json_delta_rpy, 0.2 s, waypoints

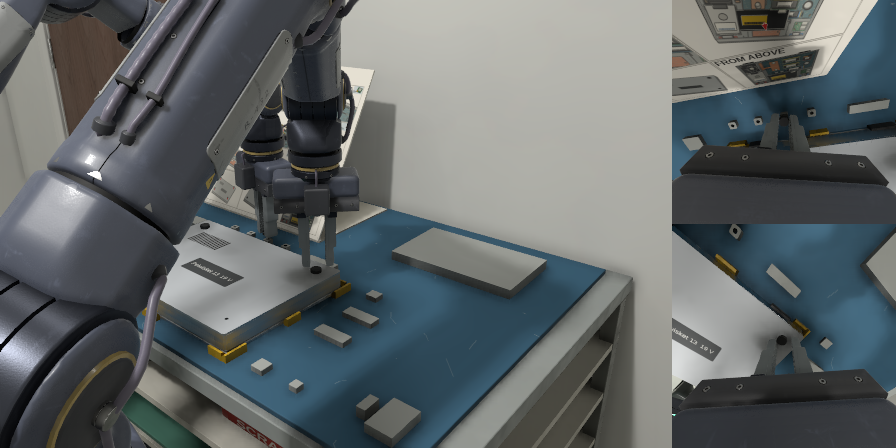R 522 -9 65, 0 0 -100, 70 -71 0, 21. L 592 171 38, -1 0 -100, -26 -96 0, 14. Base. Camera -31 -531 431, 69 61 -39, 66 -75 -2

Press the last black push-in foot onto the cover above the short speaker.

{"right": {"position": {"x": 13.3, "y": -31.9, "z": 12.3}}, "left": {"position": {"x": -5.9, "y": -4.7, "z": 35.1}, "rotation": {"roll": -0.1, "pitch": 0.0, "yaw": -0.8}, "grip": 0.00}, "base": {"forward": -0.1, "left": 0.0, "turn_left": 0.0}}
